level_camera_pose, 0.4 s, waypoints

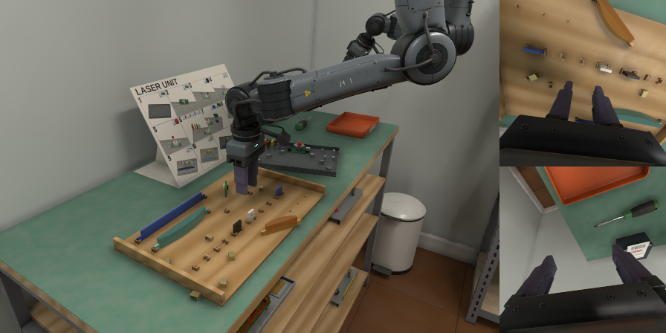R 386 296 1473, -36 88 31, -65 0 -76, 94. L -9 420 761, 0 100 1, -49 1 -87, 35. Base. Camera 499, 0 44 90, 100 0 0
R597574618464588531435500424094 L498605440500600501451501413035 B500500500

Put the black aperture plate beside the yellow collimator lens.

R596574618 L493606417500600500446500416035
